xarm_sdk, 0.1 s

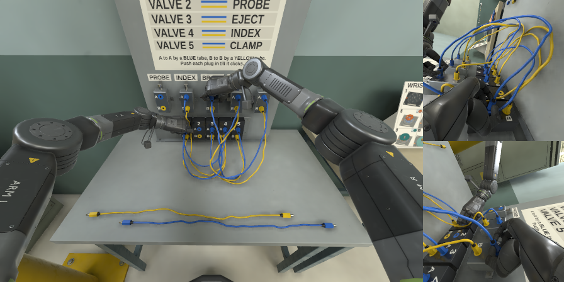R 707 2 264, 58 20 -79, -6 98 20, 4, tips 19 34 106, 19 60 108, 6 45 63, -10 43 56, -22 42 51. L 701 124 98, 59 -26 -76, 16 97 -20, 2, tips 19 -34 106, 18 -59 108, 6 -44 67, -10 -41 59, -21 -40 53. Base. Head 0 38. Camera 110 1 561, 75 0 -66, 0 -100 0
right.set_servo_cartesian([706.6, 1.5, 264.0, 165.6, 35.3, 174.9])
right.set_gripper_position(35)
right.move_thumb(19.3, 33.6, 105.9)
right.move_index(18.9, 59.9, 108.3)
right.move_middle(6.4, 45.4, 62.6)
right.move_ring(-10.1, 42.9, 55.9)
right.move_little(-22.5, 42.2, 50.8)
left.set_servo_cartesian([700.8, 124.3, 97.6, -165.6, 37.8, 179.4])
left.set_gripper_position(20)
left.move_thumb(18.9, -34.5, 105.9)
left.move_index(18.2, -59.3, 107.7)
left.move_middle(6.3, -44.1, 67.2)
left.move_ring(-10.1, -41.4, 58.8)
left.move_little(-20.7, -39.7, 52.6)
base.move(0.0, 0.0, 0.0)
head.move(0.1, 37.6)

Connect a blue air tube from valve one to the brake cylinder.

right.set_servo_cartesian([705.4, 1.4, 264.3, 165.6, 35.2, 174.8])
right.set_gripper_position(55)
right.move_thumb(18.3, 31.6, 106.9)
right.move_index(17.9, 61.9, 108.3)
right.move_middle(6.4, 45.0, 62.3)
right.move_ring(-10.2, 42.8, 55.8)
right.move_little(-21.8, 42.1, 50.2)
left.set_servo_cartesian([700.2, 125.2, 97.6, -165.6, 37.1, 179.7])
left.set_gripper_position(72)
left.move_thumb(17.3, -31.0, 106.9)
left.move_index(17.1, -62.6, 108.1)
left.move_middle(6.3, -44.1, 70.2)
left.move_ring(-10.1, -40.4, 63.7)
left.move_little(-21.3, -39.2, 59.1)
base.move(0.1, 0.0, 0.0)
